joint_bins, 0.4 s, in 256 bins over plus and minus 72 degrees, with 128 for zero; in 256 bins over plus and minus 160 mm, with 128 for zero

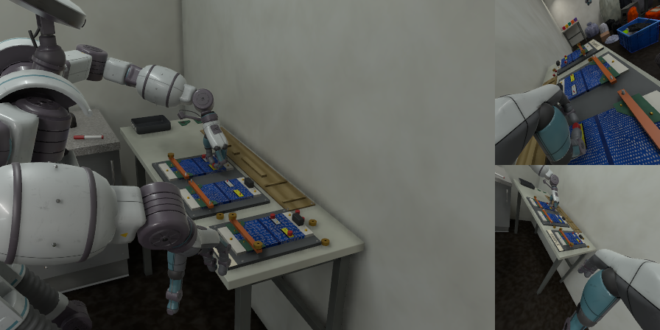R joints 97 132 -86 134 120 -46 -47, 297 -532 195, 0 0 -100, 83 56 0, 119, tips 21 -14 152, 30 130 154, 6 130 155. L joints 100 64 -94 97 113 -51 -61, 670 305 19, 0 2 -100, -19 98 2, 2, tips 24 -41 133, 27 -72 135, 9 -55 82. Torso joints 463. Base. Camera 41 -1286 824, 39 82 -42, 91 -42 2

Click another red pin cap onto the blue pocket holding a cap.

128 128 128 128 128 128 128 255 128 128 128 128 128 128 128 128 128 127 128 128 128 128 129 127 1 128 128 128 128 128 128 128 128 128 128 128 128 128
